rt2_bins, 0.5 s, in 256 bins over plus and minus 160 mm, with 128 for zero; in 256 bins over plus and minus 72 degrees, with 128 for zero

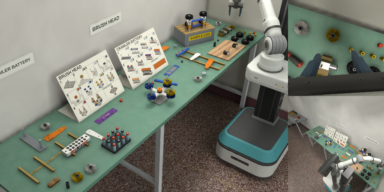R -444 -504 142, -17 -6 -98, -36 93 1, 69. Base. Camera 2123 560 1239, -65 -50 -58, -61 79 0

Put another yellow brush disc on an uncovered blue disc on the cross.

0 111 125 128 127 129 122 95 128 128 128
